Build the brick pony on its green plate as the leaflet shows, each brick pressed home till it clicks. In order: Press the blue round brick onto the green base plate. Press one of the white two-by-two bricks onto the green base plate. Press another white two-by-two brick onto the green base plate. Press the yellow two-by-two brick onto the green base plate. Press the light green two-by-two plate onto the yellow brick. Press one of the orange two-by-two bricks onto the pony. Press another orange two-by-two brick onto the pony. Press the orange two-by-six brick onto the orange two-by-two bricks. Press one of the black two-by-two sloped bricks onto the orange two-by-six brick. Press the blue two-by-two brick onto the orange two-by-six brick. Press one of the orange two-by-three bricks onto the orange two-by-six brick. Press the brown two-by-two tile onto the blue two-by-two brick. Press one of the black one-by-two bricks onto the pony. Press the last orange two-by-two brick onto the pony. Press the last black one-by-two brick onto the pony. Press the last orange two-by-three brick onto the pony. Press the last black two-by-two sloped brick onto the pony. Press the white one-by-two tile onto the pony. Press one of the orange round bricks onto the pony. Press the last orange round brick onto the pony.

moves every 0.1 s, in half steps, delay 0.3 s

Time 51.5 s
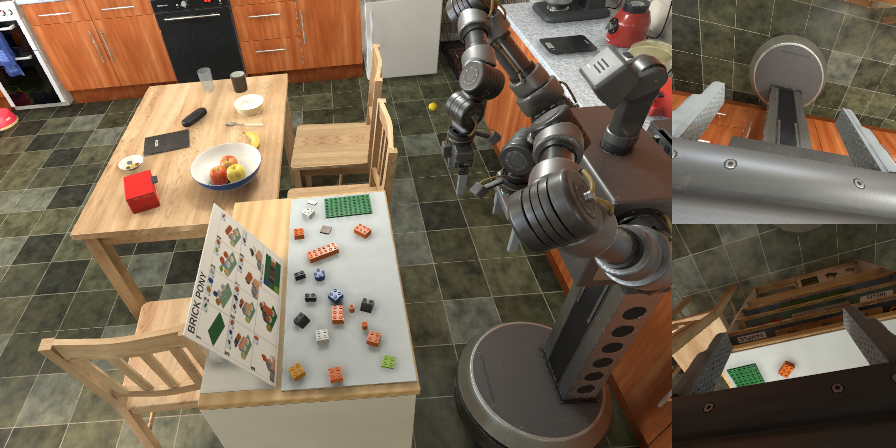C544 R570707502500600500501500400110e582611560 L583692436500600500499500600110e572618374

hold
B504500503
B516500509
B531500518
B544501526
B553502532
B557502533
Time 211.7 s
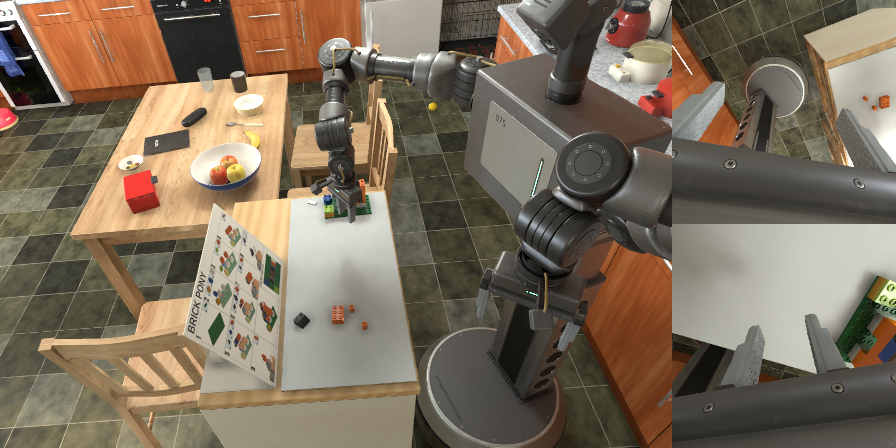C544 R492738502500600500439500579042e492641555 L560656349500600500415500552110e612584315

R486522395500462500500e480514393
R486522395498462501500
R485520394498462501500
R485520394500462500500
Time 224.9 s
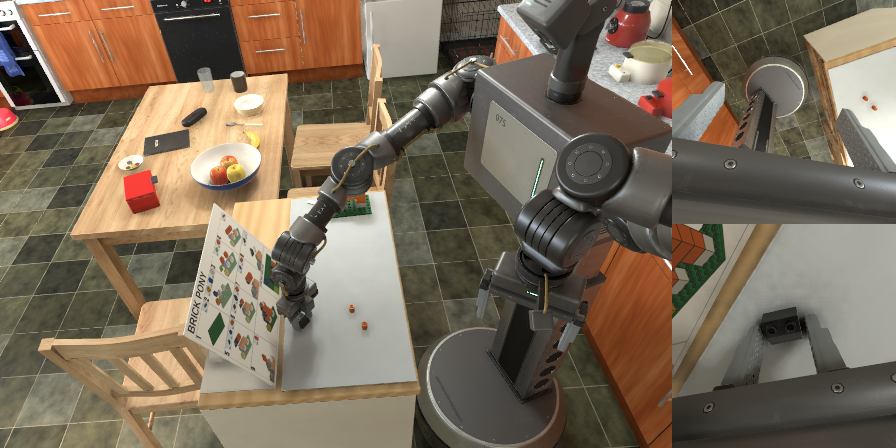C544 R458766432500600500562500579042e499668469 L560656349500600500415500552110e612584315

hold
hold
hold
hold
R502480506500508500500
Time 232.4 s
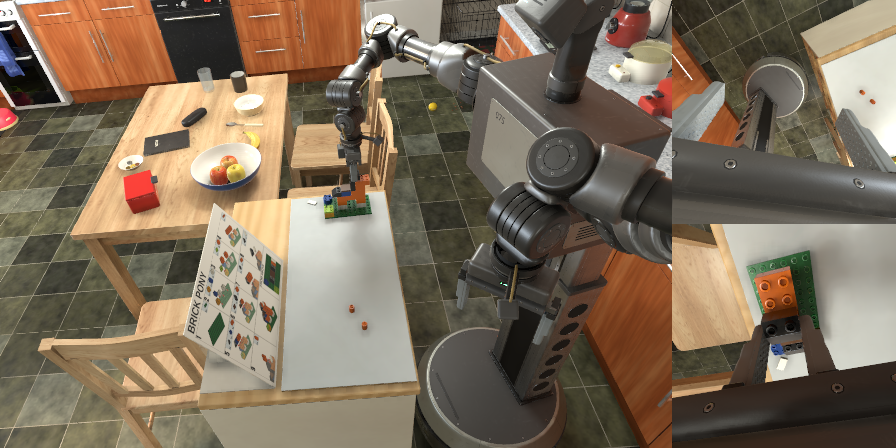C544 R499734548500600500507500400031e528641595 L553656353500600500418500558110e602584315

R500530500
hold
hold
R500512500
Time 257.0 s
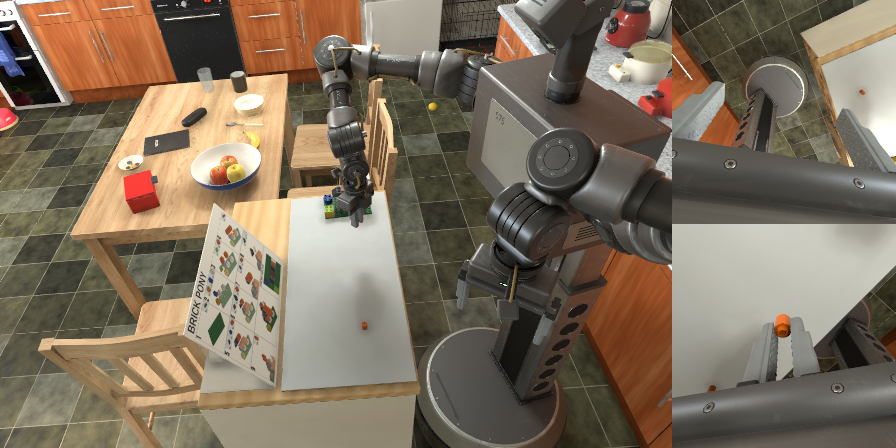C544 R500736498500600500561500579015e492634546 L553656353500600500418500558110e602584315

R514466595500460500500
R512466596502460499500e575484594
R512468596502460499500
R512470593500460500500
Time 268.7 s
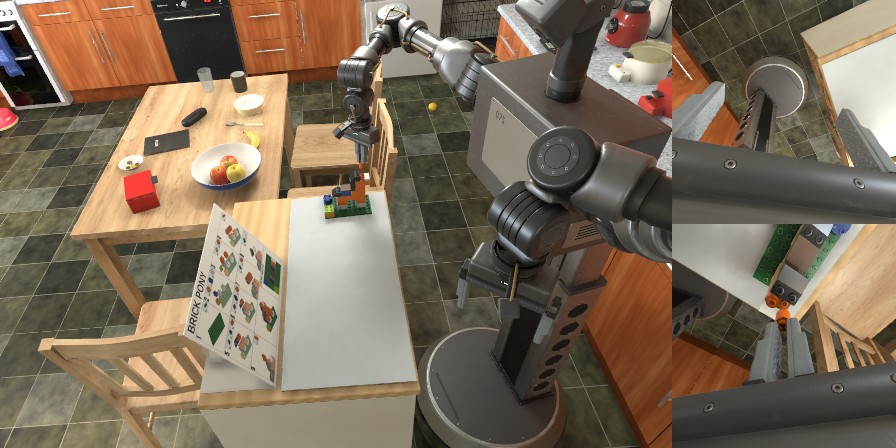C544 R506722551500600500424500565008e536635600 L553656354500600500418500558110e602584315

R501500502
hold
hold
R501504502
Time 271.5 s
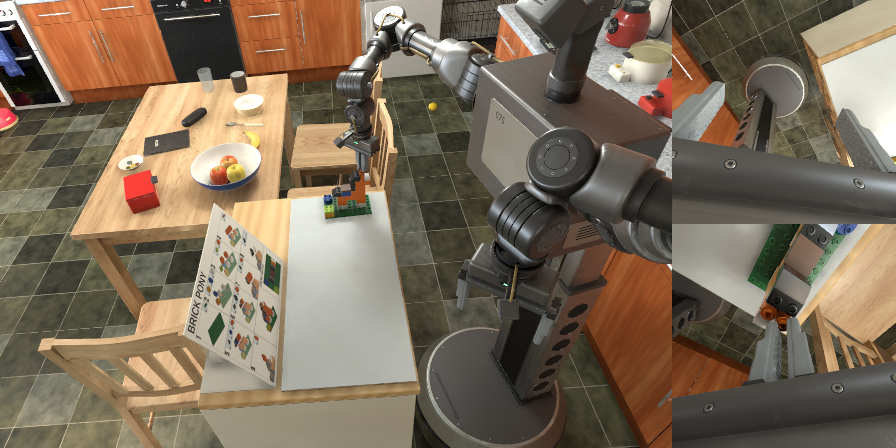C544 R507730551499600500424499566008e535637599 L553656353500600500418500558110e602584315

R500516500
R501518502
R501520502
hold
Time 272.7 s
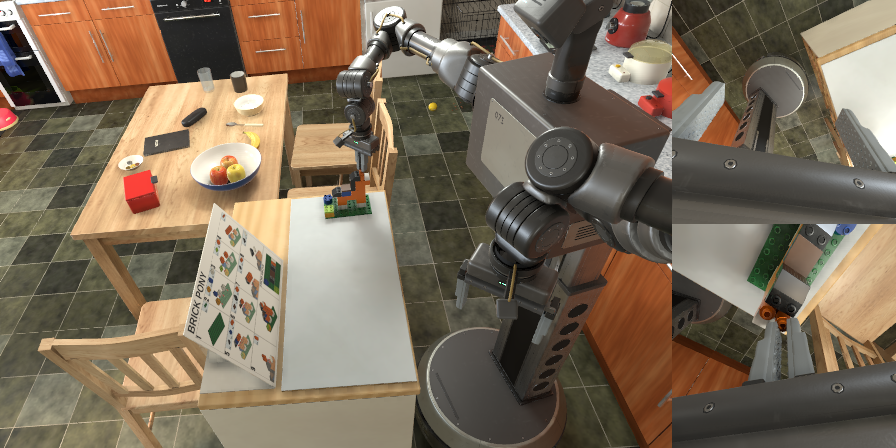C544 R506729552499600500424499566008e535637599 L553656354500600500418500558110e602584315

R500484500
R500468500499500498500
R500462500
R500470500
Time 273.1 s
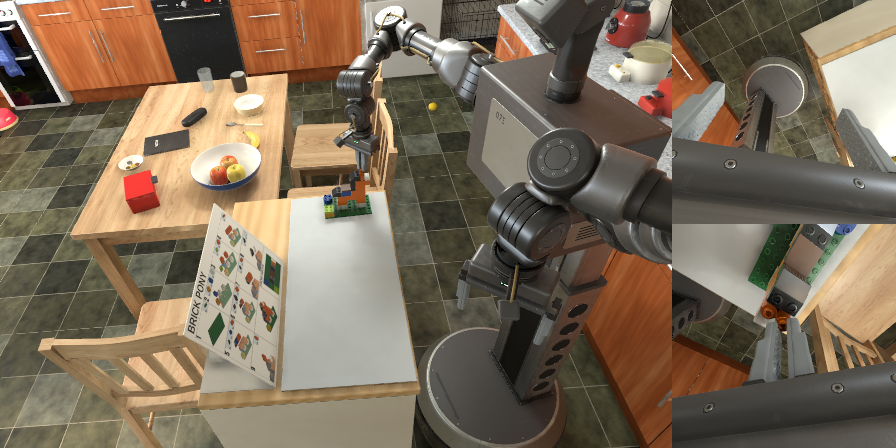C544 R506729551499600501424499566008e535637599 L553656353500600500418500558110e602584315

R499488498
R499506498
R498514501
R498512501
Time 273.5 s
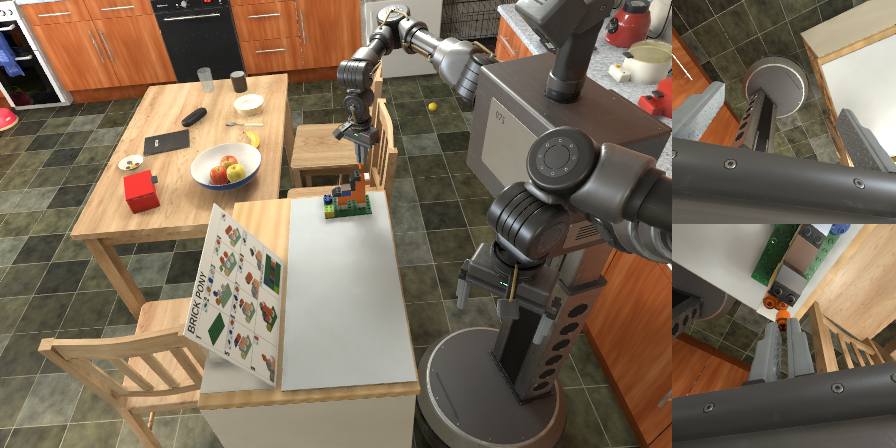C544 R506722551500600500425500566008e537636600 L553656353500600500418500558110e602584315

R500506500
R502502499
hold
hold
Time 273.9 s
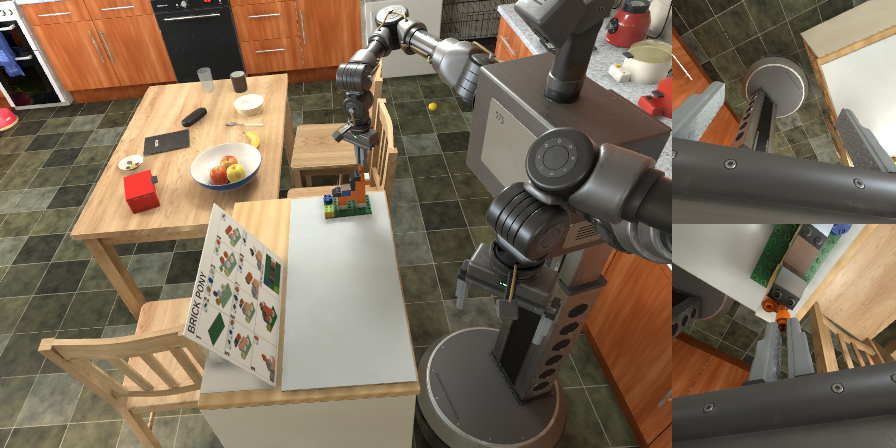C544 R506724551500600500424500566008e536636600 L553656353500600500418500558110e602584315

hold
R501504502
R502510503
R502516503
R501520502
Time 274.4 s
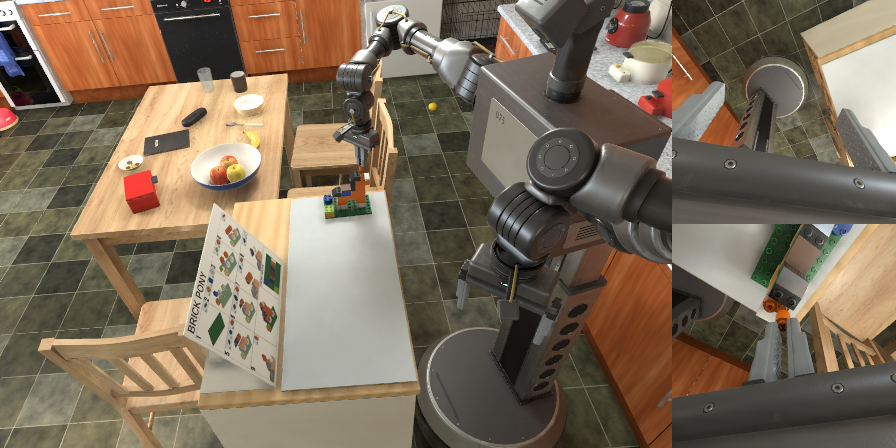C544 R506724551500600500424500566008e536636599 L553656353500600500418500558110e602584315

R499518498
R498514497
R498510497
R499506498
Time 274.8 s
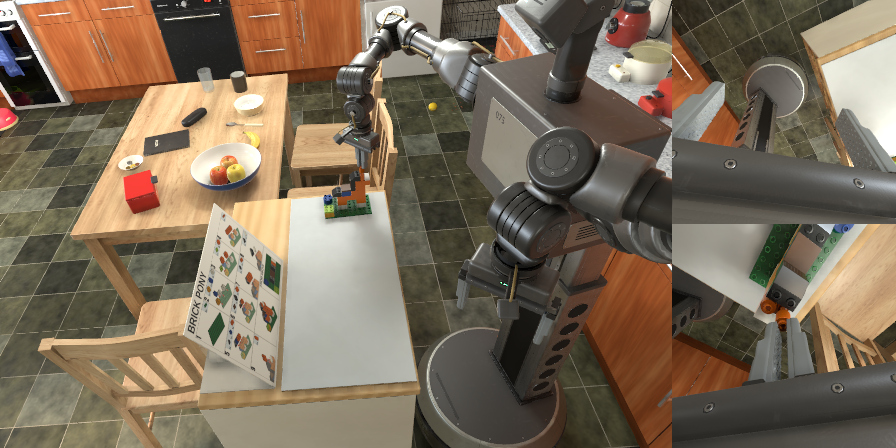C544 R507727552500600500424500566008e536637599 L553656353500600500418500558110e602584315

R500504500
R500506500
R502510499
R500512500
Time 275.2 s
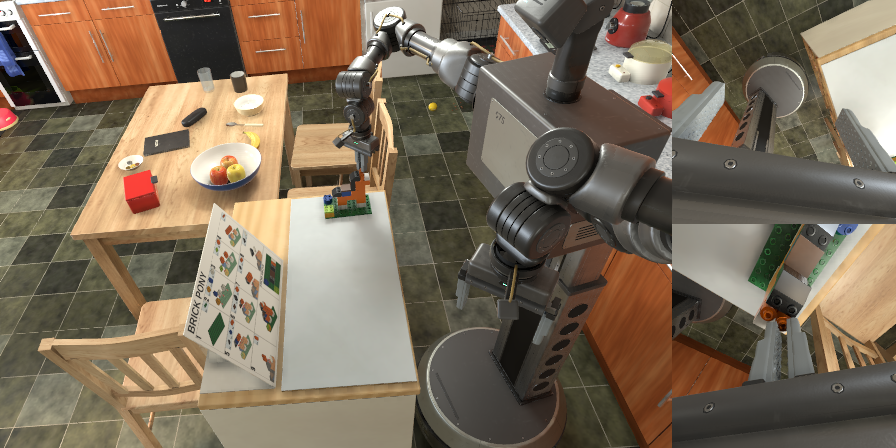C544 R506730551500600500424500566008e535638599 L553656353500600500418500558110e602584315

R500510500
R500508500
hold
hold
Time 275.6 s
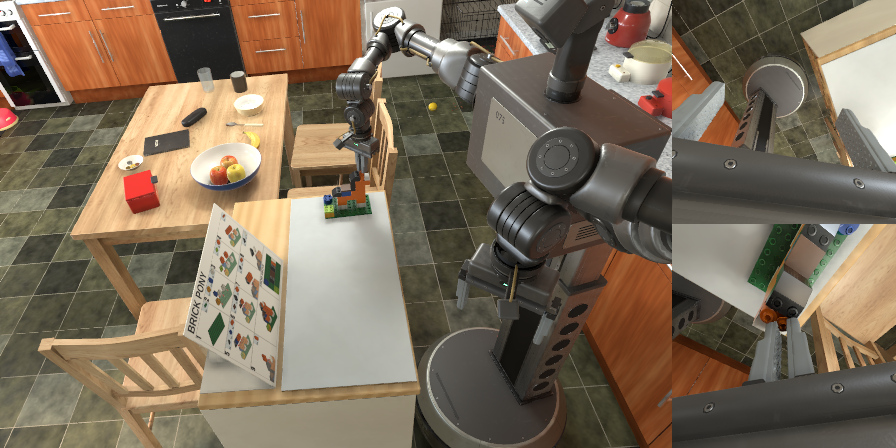C544 R506731551500600500425500566008e535638599 L553656353500600500418500558110e602584315

hold
R500504500
R500502500500500500510
R500502500500500500508
hold
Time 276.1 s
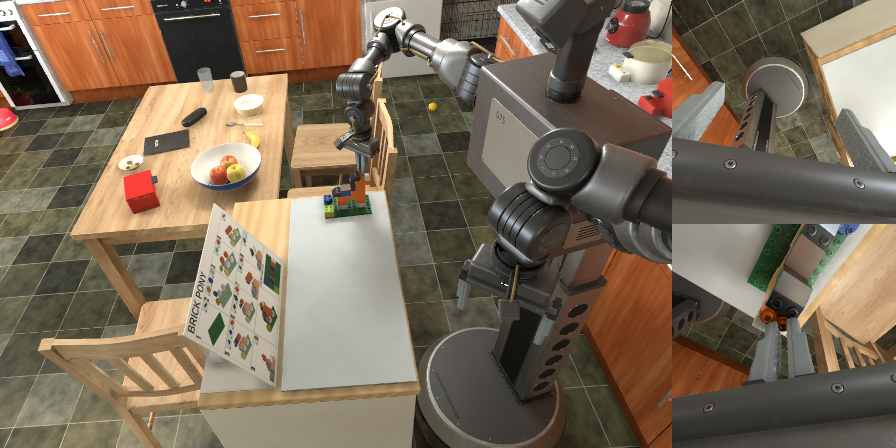C544 R506731551499600500425500566008e535638599 L553656353500600500418500558110e602584315

hold
hold
hold
hold
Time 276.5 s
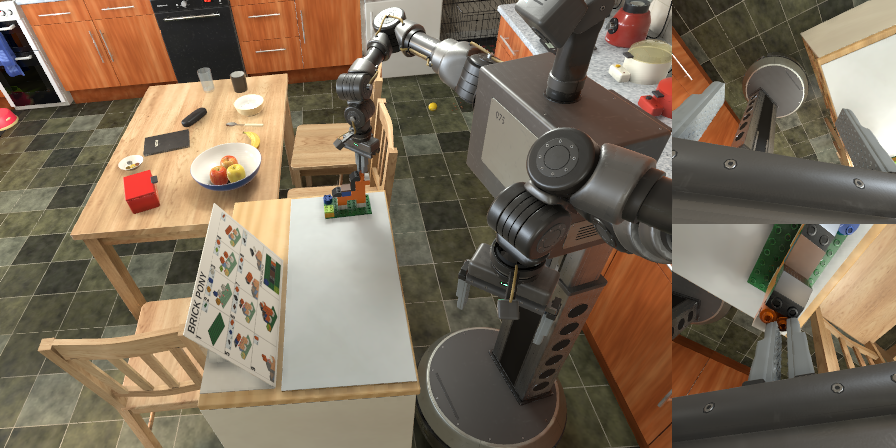C544 R506731551499600500425499566008e535638599 L553656353500600500418500558110e602584315

hold
R500480497
R500460493500500500540
R494448472500500500540
R490450447499500498540e456462471
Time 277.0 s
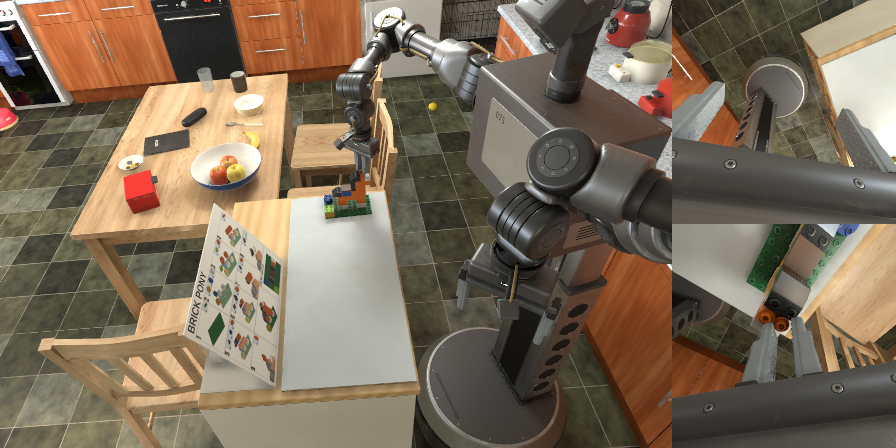C544 R506731551500600500425500566016e535638599 L553656353500600500418500558110e602584315

R485456424500500497540
R482466416502500499540
R486476421500500500540
R488480434500500500540
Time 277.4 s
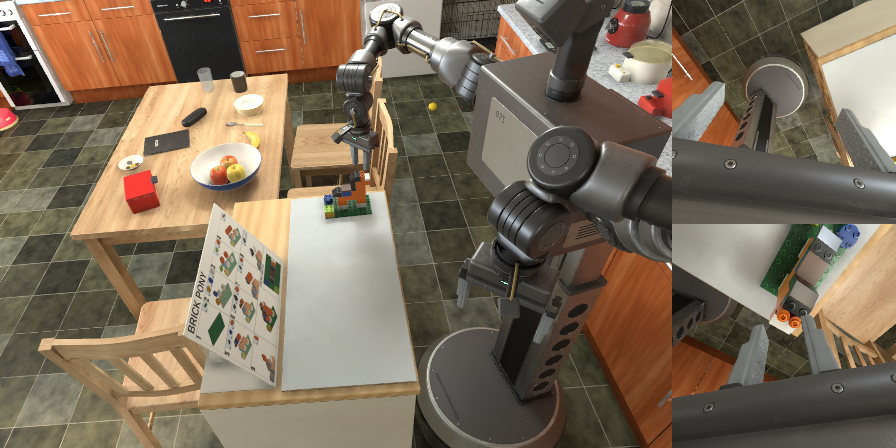C544 R505721544500600499425500566041e531634596 L553656354500600500418500558110e602584315

R494486455500500500533
R496490471
R498496487
hold
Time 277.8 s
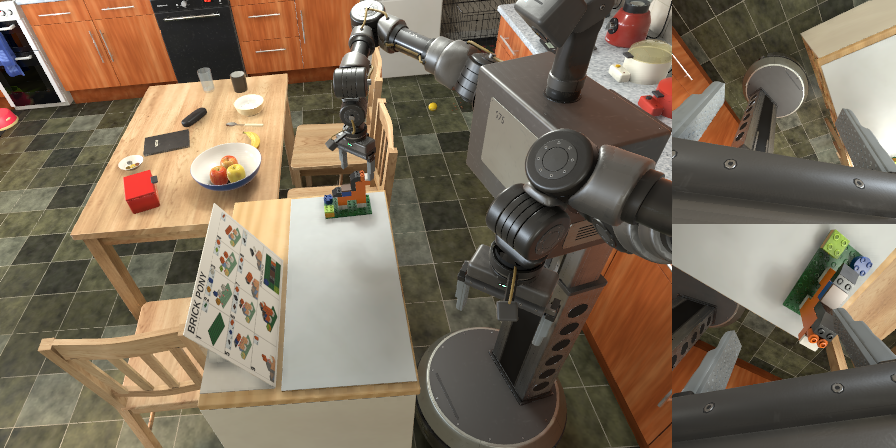C544 R502716529500600501425499566099e517627585 L553657353500600500418500558110e602584315

hold
R500500500
hold
hold
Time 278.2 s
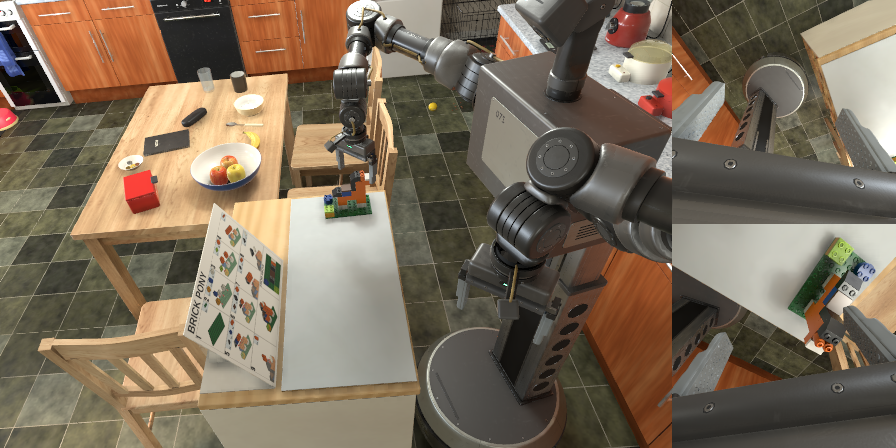C544 R502715526500600501425500566110e514625581 L553656353500600500418500558110e602584315

hold
hold
hold
hold
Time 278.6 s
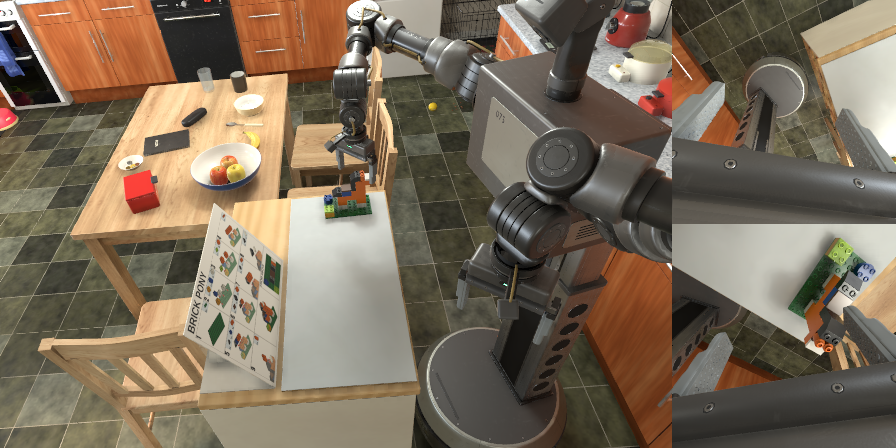C544 R502715526500600500425500566110e514625581 L553656353500600500418500558110e602584315

hold
hold
hold
hold
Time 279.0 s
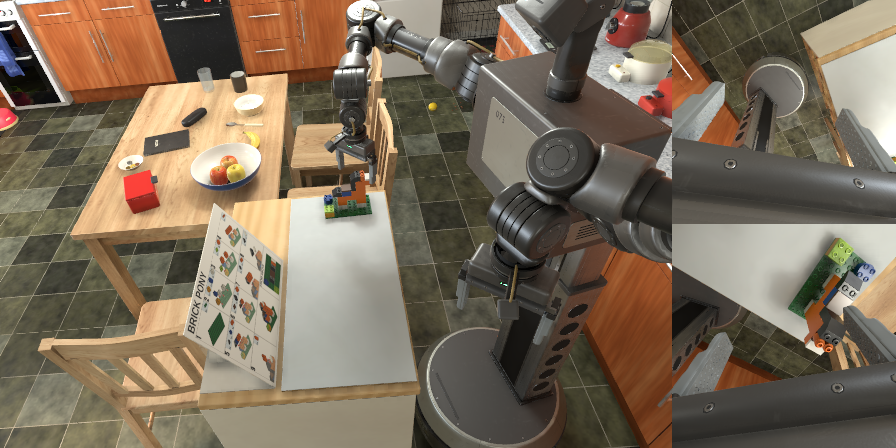C544 R502715526500600500425500566110e514625581 L553656353500600500418500558110e602584315

done
